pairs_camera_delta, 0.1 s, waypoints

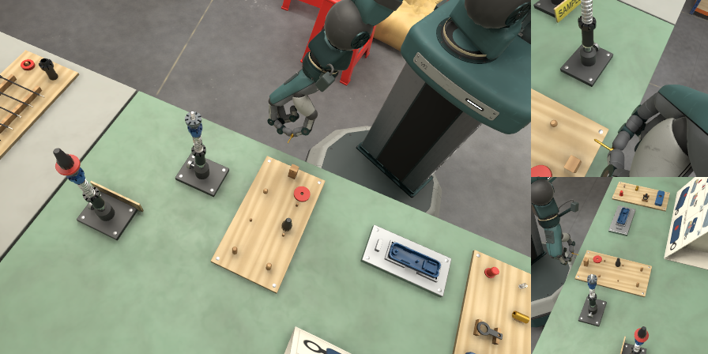R 53 -81 761, 13 83 54, -86 -18 48, 0, tips 18 36 106, 19 52 108, 7 44 64. Camera 718, 7 -46 -89

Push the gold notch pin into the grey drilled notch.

position x=-41 y=-19 z=-25 rotation rx=-0.6 ry=-0.9 rz=-2.5 thumb thumb_x=+1 thumb_y=+4 thumb_z=-2 index index_x=+1 index_y=-3 index_z=-2 middle middle_x=+0 middle_y=+0 middle_z=+1
